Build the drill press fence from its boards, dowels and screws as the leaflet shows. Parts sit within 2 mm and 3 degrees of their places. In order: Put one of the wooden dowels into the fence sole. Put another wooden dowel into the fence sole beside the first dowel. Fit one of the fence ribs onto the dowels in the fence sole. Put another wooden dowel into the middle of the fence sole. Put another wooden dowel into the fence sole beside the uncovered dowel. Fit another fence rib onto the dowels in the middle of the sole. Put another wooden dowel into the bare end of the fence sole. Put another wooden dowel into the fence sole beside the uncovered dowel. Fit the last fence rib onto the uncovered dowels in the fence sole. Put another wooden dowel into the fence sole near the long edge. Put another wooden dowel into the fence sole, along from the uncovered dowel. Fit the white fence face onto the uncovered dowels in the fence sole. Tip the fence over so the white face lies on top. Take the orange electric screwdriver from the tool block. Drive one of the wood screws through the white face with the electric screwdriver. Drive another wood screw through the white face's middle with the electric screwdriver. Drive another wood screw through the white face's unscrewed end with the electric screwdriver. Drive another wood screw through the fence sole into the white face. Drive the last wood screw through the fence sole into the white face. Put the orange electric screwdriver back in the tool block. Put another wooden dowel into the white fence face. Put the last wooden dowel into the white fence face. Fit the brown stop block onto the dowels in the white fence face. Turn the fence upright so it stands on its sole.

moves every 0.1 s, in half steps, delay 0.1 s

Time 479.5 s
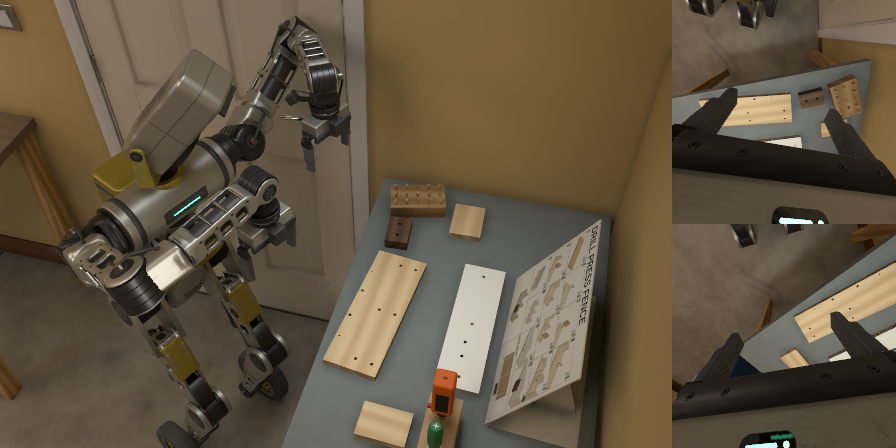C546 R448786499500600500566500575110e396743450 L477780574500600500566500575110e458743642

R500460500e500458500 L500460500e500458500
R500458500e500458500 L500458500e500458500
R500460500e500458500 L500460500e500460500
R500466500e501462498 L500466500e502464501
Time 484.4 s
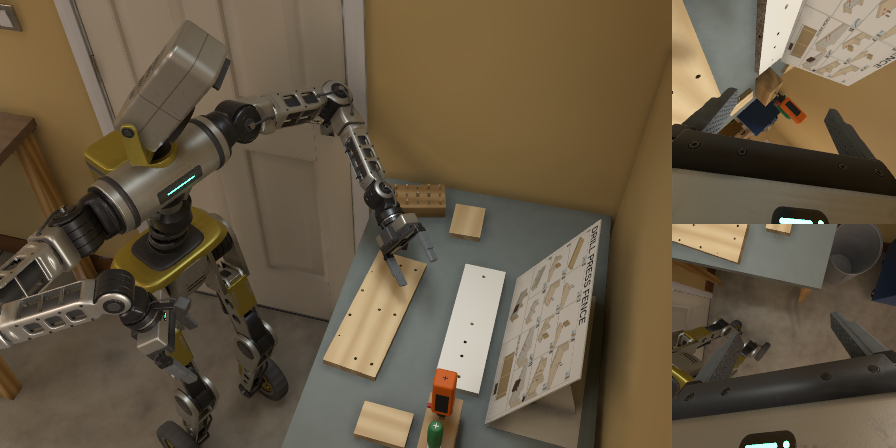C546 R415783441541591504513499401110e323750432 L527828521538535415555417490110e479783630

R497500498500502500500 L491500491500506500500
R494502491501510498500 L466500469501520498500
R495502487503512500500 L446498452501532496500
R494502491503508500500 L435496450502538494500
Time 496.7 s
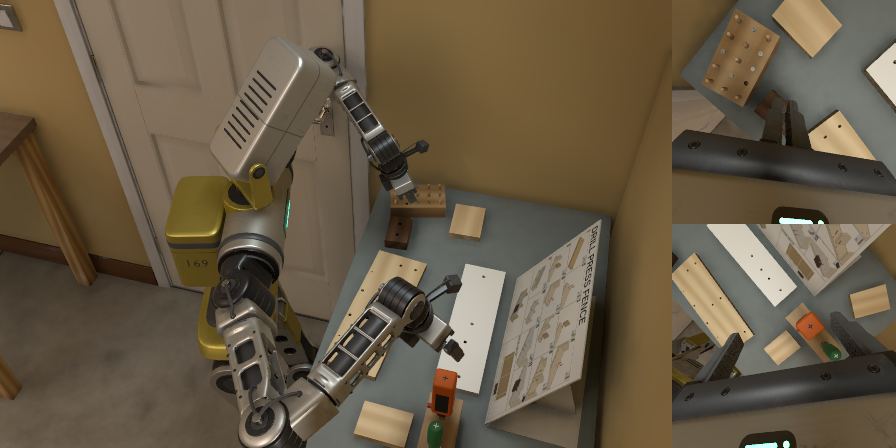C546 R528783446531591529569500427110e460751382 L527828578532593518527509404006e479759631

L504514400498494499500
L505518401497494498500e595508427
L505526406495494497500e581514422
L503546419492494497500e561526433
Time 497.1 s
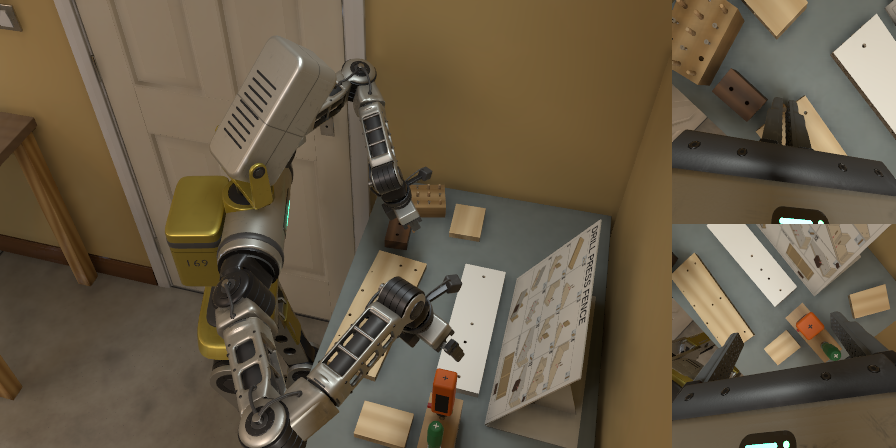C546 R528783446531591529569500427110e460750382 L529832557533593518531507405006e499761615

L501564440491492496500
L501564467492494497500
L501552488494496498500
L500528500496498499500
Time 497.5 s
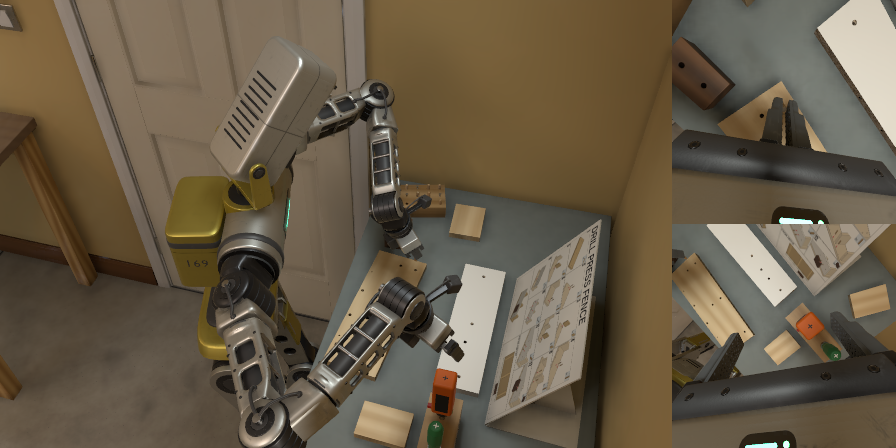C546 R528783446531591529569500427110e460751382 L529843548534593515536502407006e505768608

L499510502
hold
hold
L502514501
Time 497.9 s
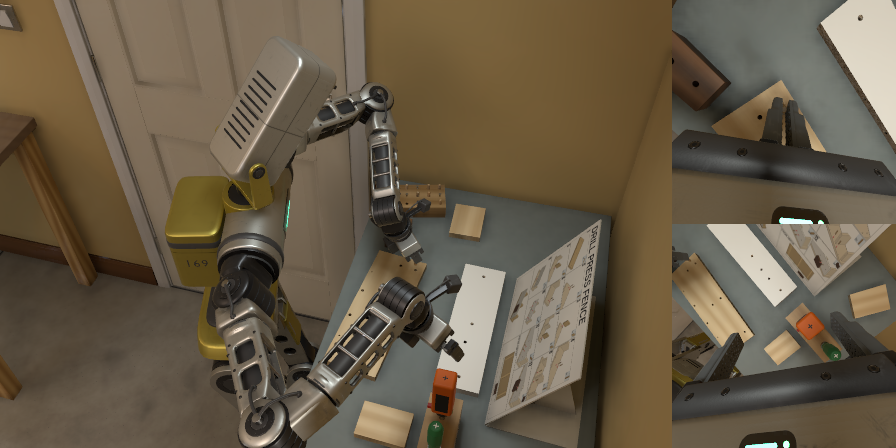C546 R528783446531591529569500427110e460751382 L529846548534593514536501407006e504770608

L502528501500498497500
L502528501
L500518500
L500512500
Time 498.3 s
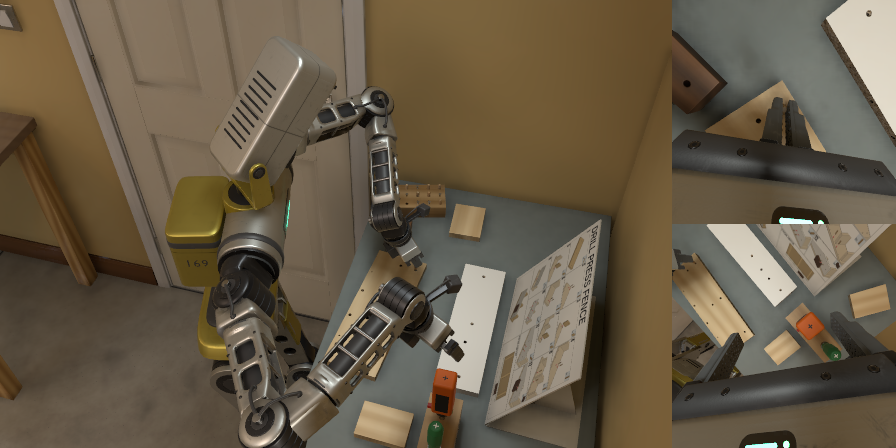C546 R528783446531591529569500427110e460751382 L529850548535593514537500407006e504773608

L500510500
L500510500
L500510500
hold
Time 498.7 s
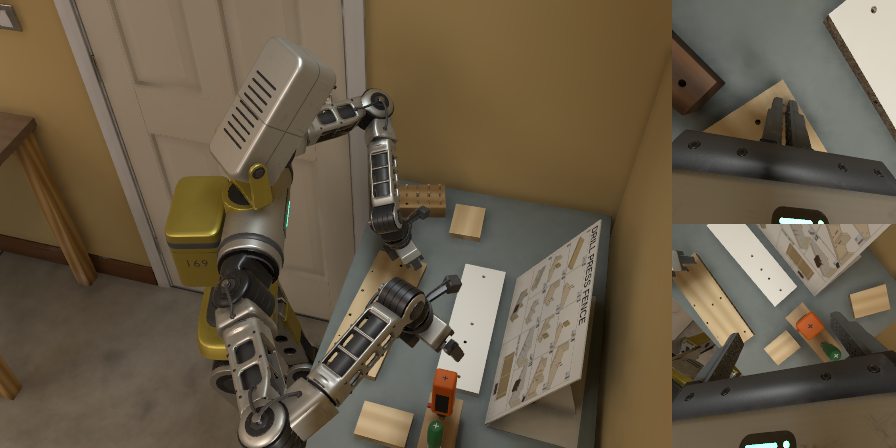C546 R528783446531591529569500427110e460751382 L529852548535593514537500407006e504774607

hold
L500506500
hold
L500508500
L500514500
L500520500e503502495
L500524500
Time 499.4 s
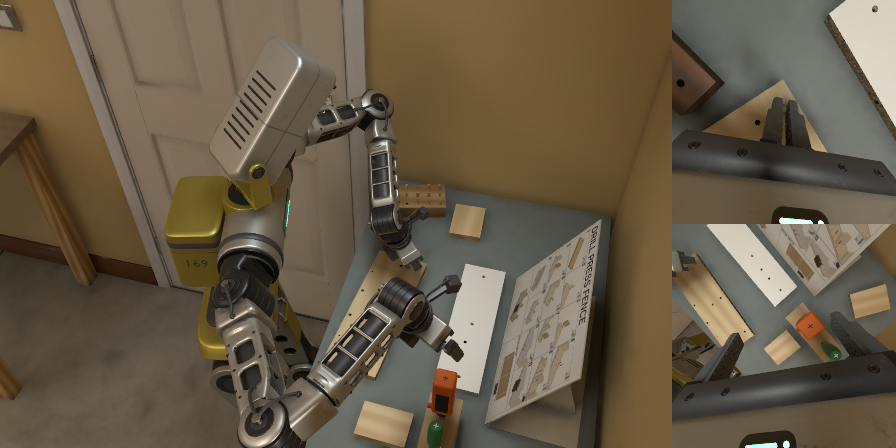C546 R528783446531591529569500427110e460751382 L529853548535592514537500407006e504774607

L500528500
L500526500
hold
hold
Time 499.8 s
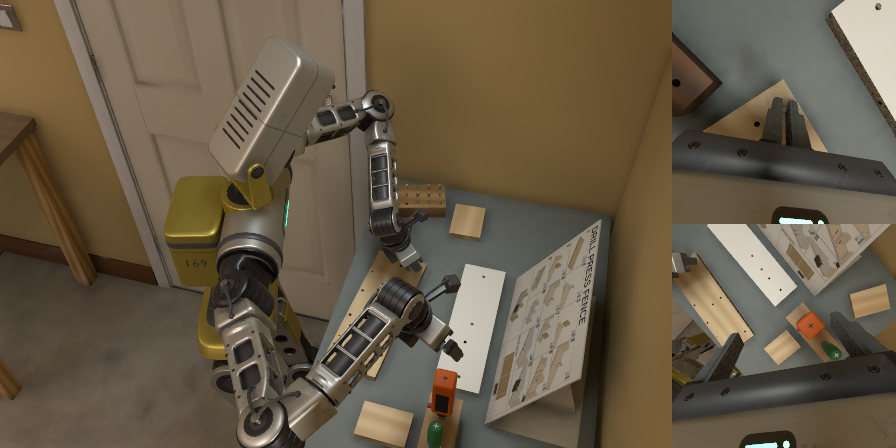C546 R528783446531590529569500427110e460751382 L529854548536592515537500407006e505775606

L500512500
L500502500499502504516
L500500500
L500500500499500502500
L500498500
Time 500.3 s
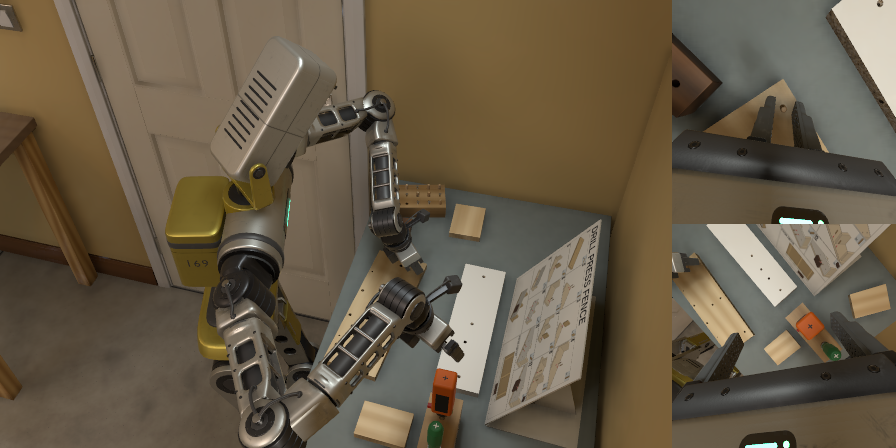C546 R528783446531591529569500427110e460751382 L529855548535593514536501407022e505774606

L500494500
L502470501
L500446500
L498440499500496500500
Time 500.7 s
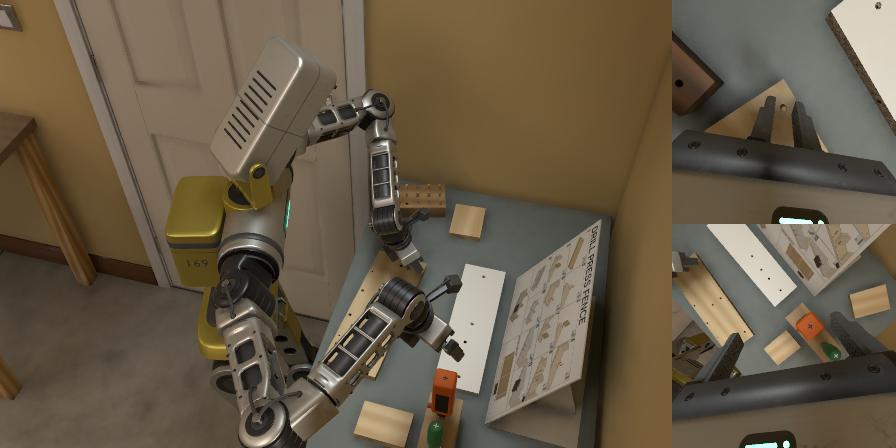C546 R528783446531591529569500427110e460751382 L529852549535593514537500407022e504773607

L501442506500490500500
L508438523500482500500e491462520
L517434546500478500500e479456530
L527446570500476500500
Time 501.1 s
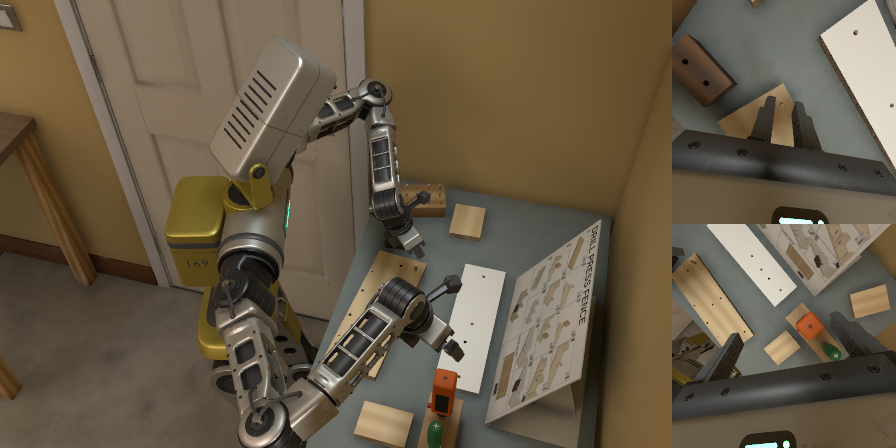C546 R528783446531591529569500427110e460750382 L530837552534593517545500411022e502764612

L533462586500476500497
L534476595500476500500
L537480597500476500500
L537484597502476501500
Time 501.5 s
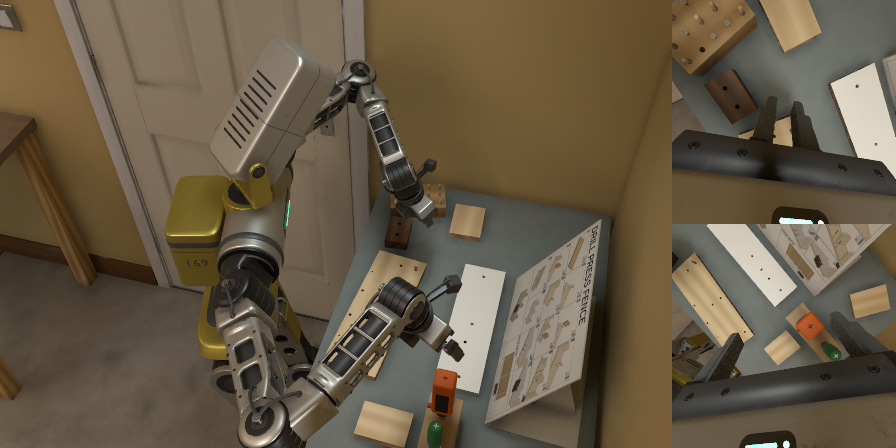C546 R528783446531591529569500427110e460750382 L537829570530593522560500420019e491761623

L537488597502476501500
L537494597501476498500e466492520
L534504595501476498500
L530526582500476500500
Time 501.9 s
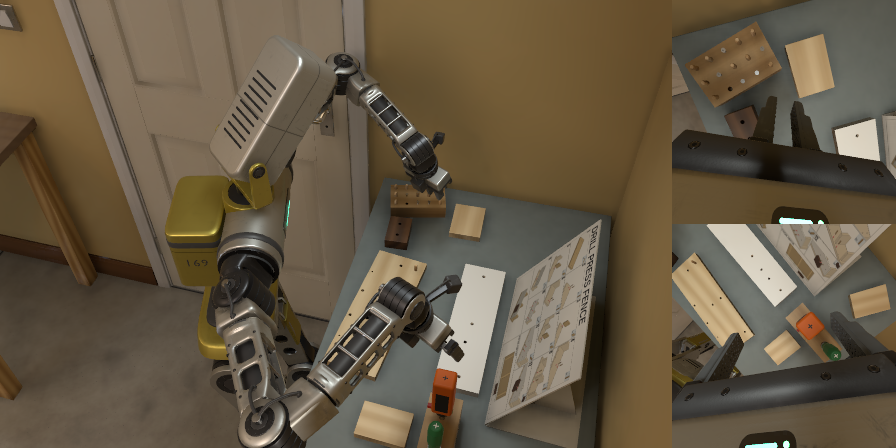C546 R528783446531591529569500427110e460750382 L544827588526593527572500430019e484760627

L523548565500478500500
L514556536501482498500
L504552512501486498500
L498530499
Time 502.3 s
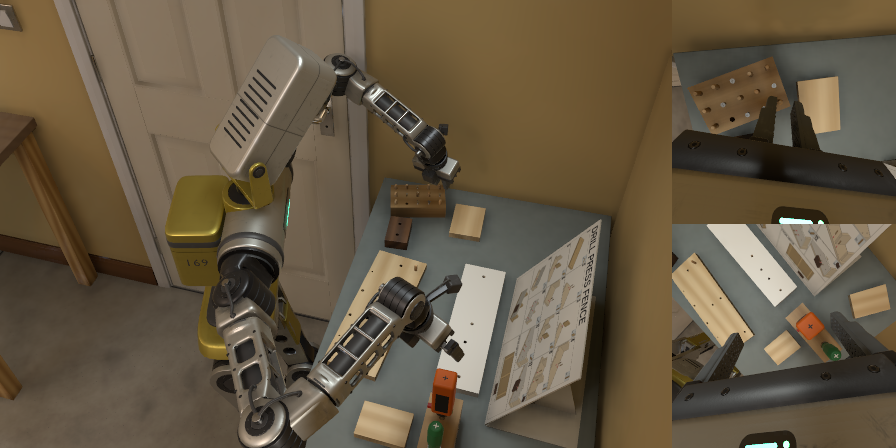C546 R528783446531591529569500427110e460750382 L549835602521593531582500443019e483762628

L500510497500498500500
hold
hold
L499524502
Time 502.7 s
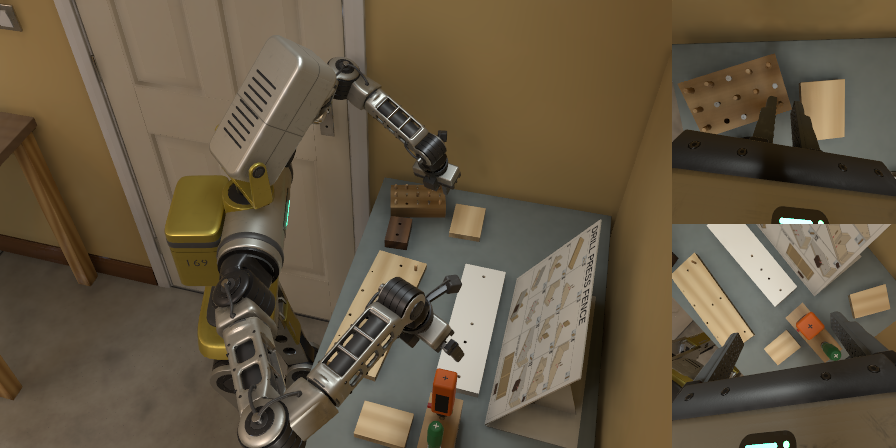C546 R528783446531591529569500427110e460750382 L549839602520593532584500446019e485764627

L500546503
L500548503
L500534500
L498522499
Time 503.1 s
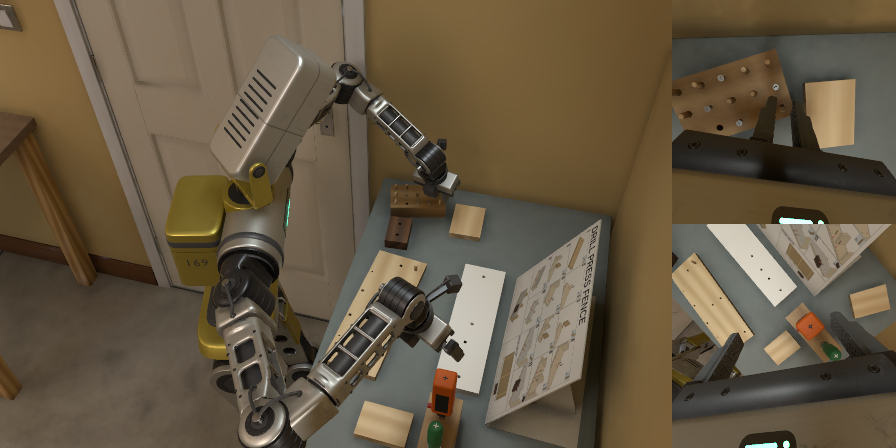C546 R528783446531591529569500427110e460750382 L549847603520593532584500446019e486766626

L500514500
hold
L500502500
L500500500500500500481
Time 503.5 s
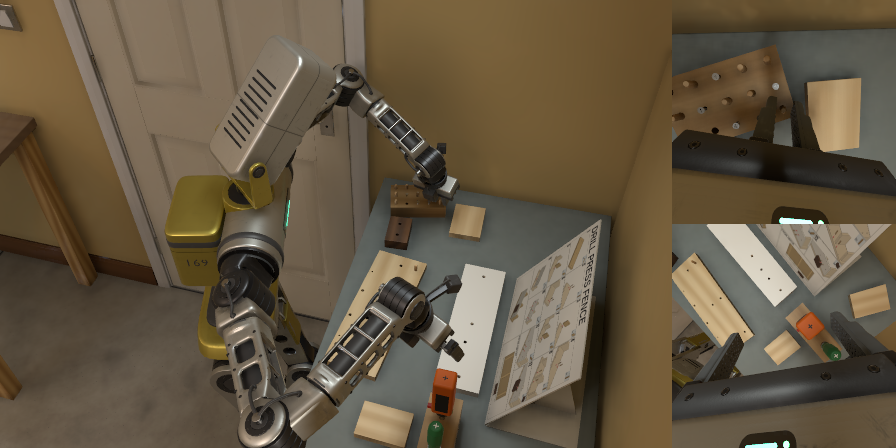C546 R528783446531591529569500427110e460750382 L549850603520593532584500446019e487768626

hold
L500500500
hold
hold
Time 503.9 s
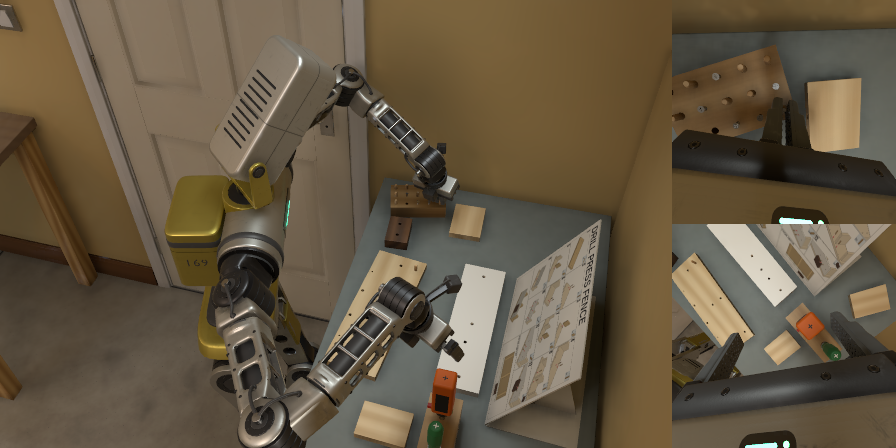C546 R528783446531591529569500427110e460750382 L549850603520593532584500446006e487768626

hold
L500490500e498488503
L500476500
L500456500
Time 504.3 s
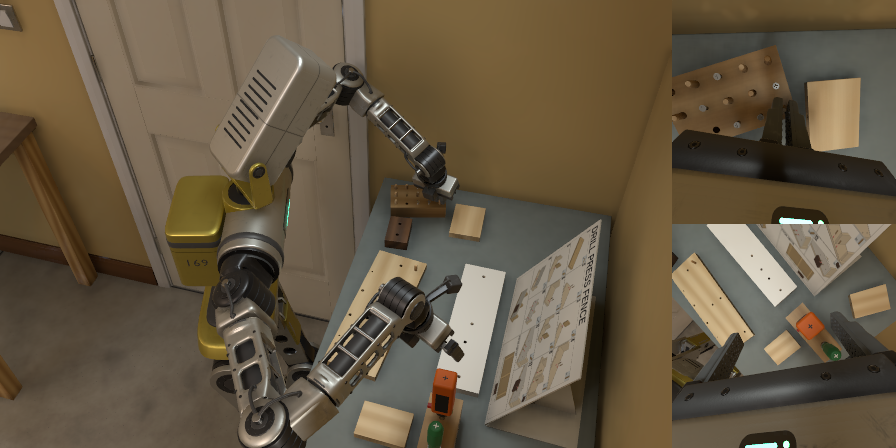C546 R528783446531591529569500427110e460750382 L549848603521593532584500446006e487767626

L500446500
L500444500500502500500
L498446496500506500500
L487442476500510500500
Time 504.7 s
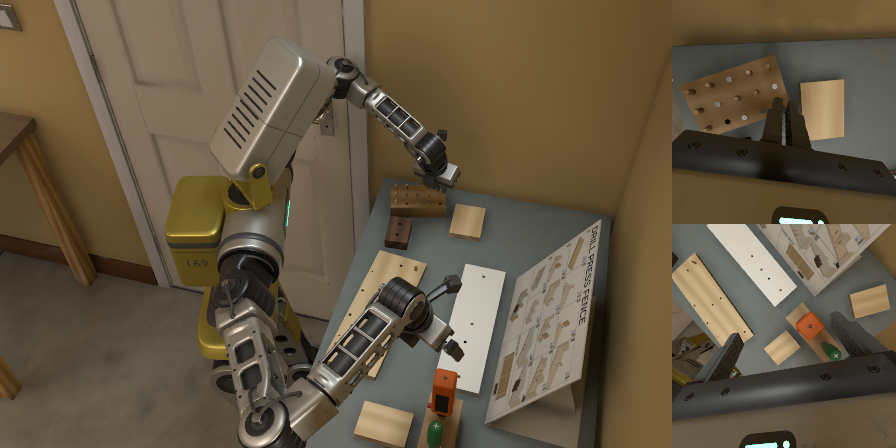C546 R528783446531591529569500427110e460750382 L549837603521593531583500445006e484763627

L474442453500512500500
L460460431500514500500
L451484417502514501500e516492491
L447500412502514501500e529496483
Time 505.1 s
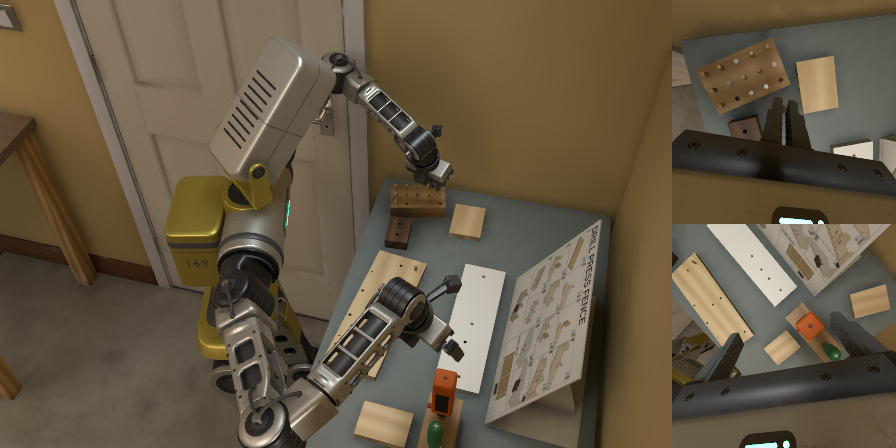C546 R528783446531591529569500427110e460750382 L542827591524593529578499437006e482760629

L448508410499514502500e538500478
L448512410499514502500e542504471
L447512412499514502500e546510462
L447518412500514500500e553516452
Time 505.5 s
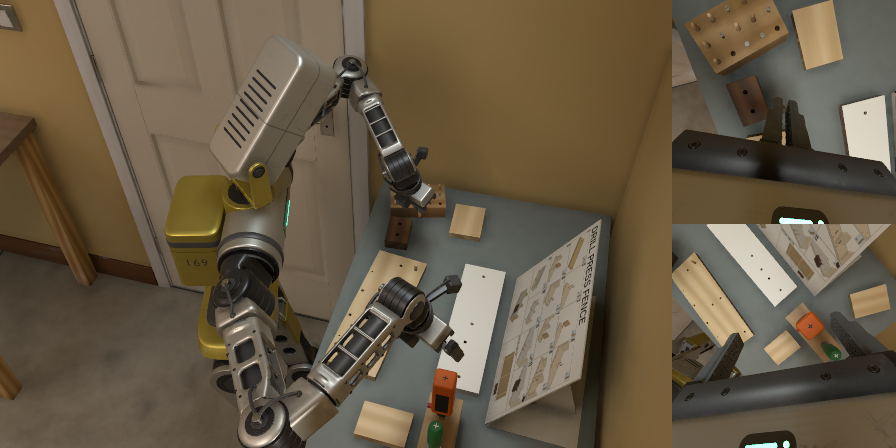C546 R528783446531591529569500427110e460750382 L529829570527593526570500428006e492761621

L450526414500512500500e557518447
L458546427500512500500
L470562445499514502500
L482564470499512502500
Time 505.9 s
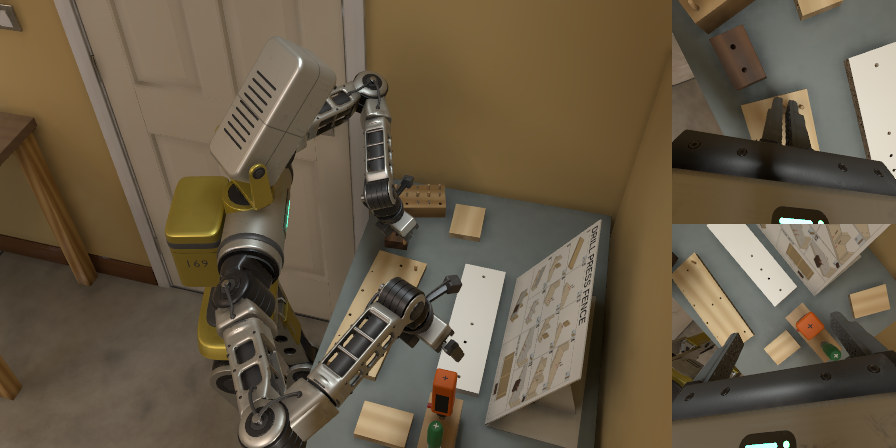C546 R528783446531591529569500427110e460751382 L521836555529592524563500423006e501765612

L494554491500508500500
L500530500498504499500
L500510500
hold
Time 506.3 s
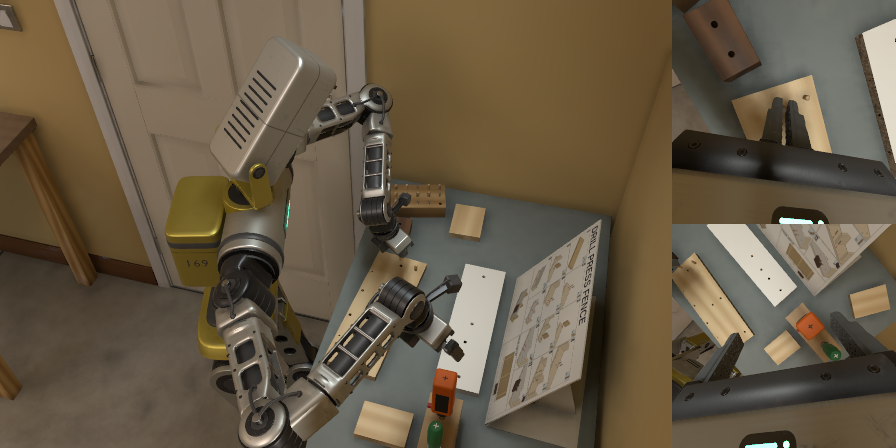C546 R528783446531591529569500427110e460751382 L520845553530593522559500420006e503771609

L500500500
L500502500
L502516501
L502528501
L501526498
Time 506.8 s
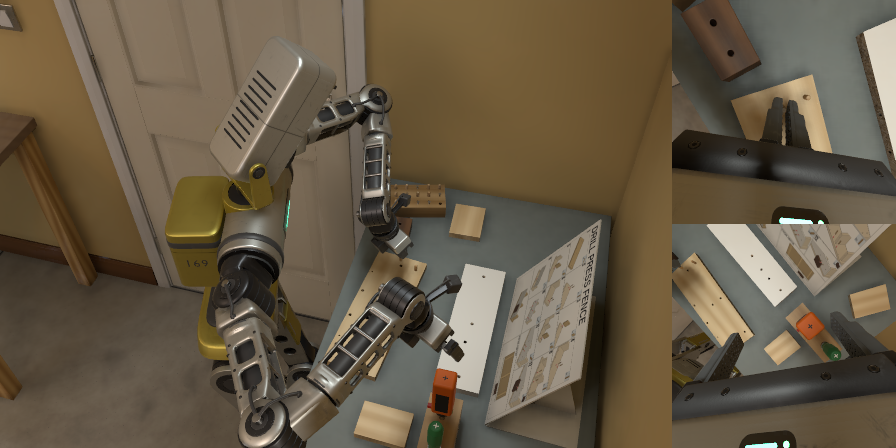C546 R528783446531591529569500427110e460751382 L520847553530593522560500420006e503772609

L501516498500502500500e503504492
L500512500e503498495
L500510500
L500510500
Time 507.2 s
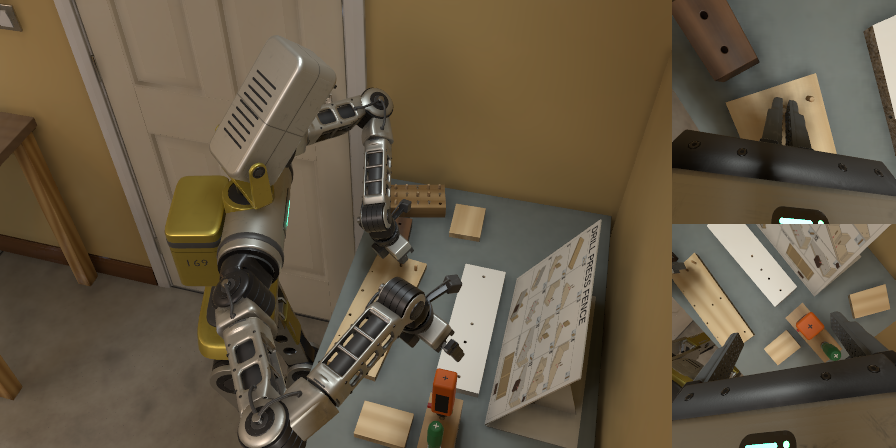C546 R528783446531591529569500427110e460750382 L520851553530593522559500419006e504774608

L500510500
hold
hold
hold
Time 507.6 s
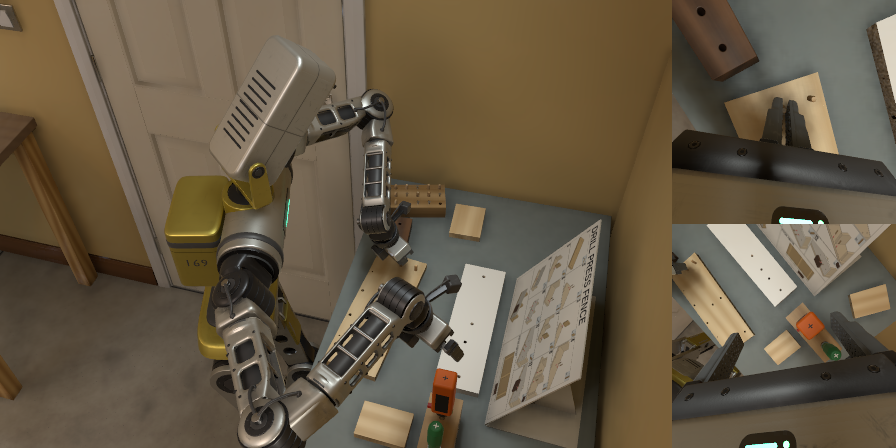C546 R528783446531591529569500427110e460750382 L520852553530593522559500419006e504774607

L500512500
L502520501
L502526501
L502526501
L500524500
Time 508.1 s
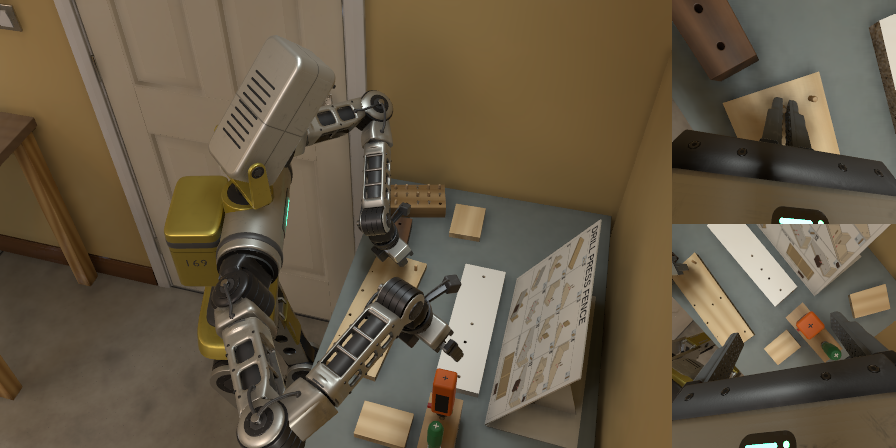C546 R528783446531591529569500427110e460750382 L520854553531592522559500419006e504775607

hold
hold
hold
L502510501
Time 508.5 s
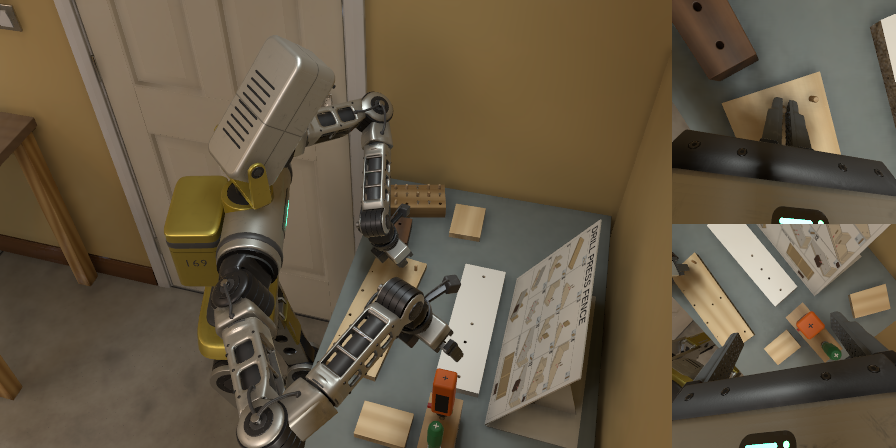C546 R528783446531591529569500427110e460750382 L520854553531592523559500419006e504776607

L502502501498500503516
L502498501
hold
hold
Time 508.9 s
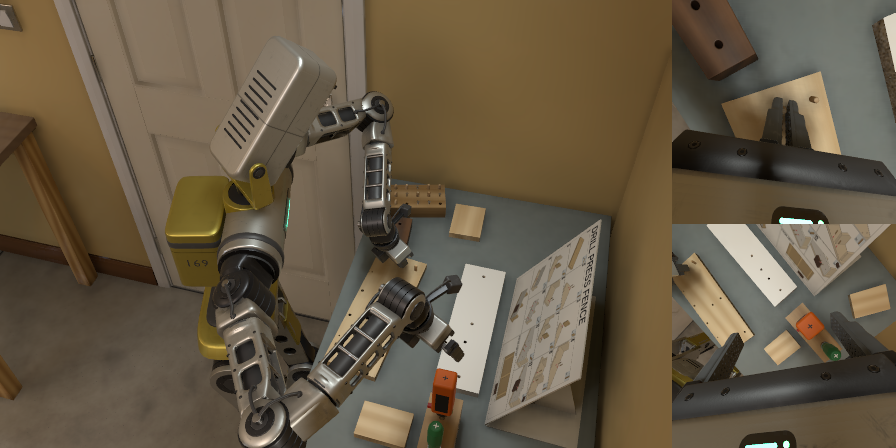C546 R528783446531591529569500427110e460751382 L520855553530593522559500419006e503776607

hold
hold
L500494500
L500470500
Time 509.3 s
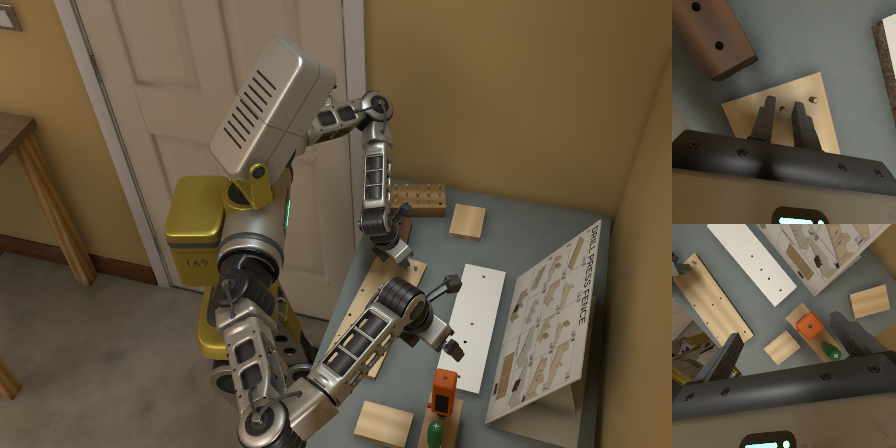C546 R528783446531591529569500427110e460750382 L520854553530593522559500419022e503776607

L500446500
L500440500504498498500
L500442503508498499500e510468492
L504426508510498500500e509456494
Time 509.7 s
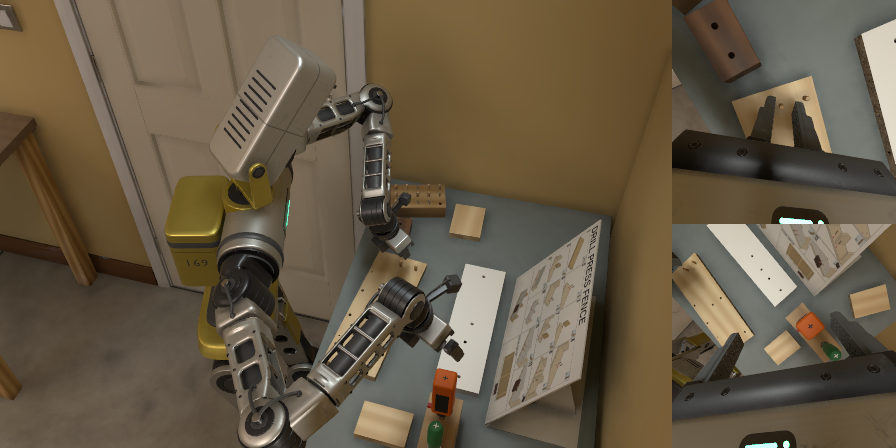C546 R528783446531591529569500427110e460750382 L520842553531592524560501420022e504770608

L509408516511496498500e503446502
L513400524508494499500
L517402529507494497500
L519404533506492499500
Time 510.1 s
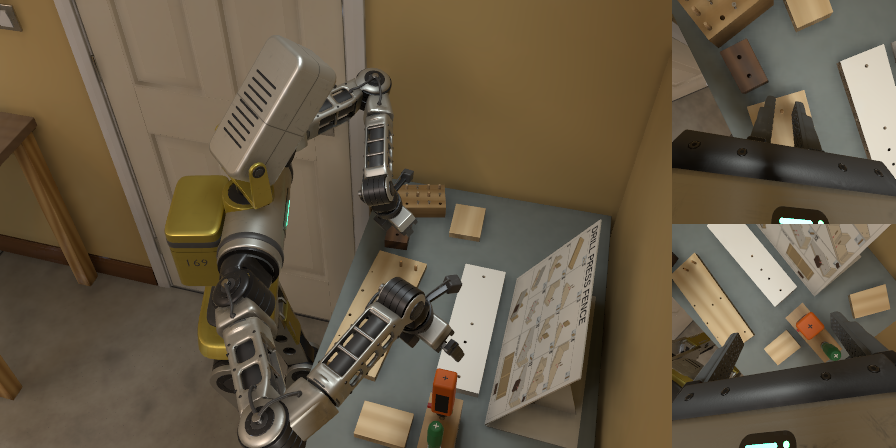C546 R528783446531591529569500427110e460750382 L522824557531590530562505422022e504761610

L520404534503492500500
L522404535501492498500
L524406536498494499500e464458531
L525406534494494498500e459450527
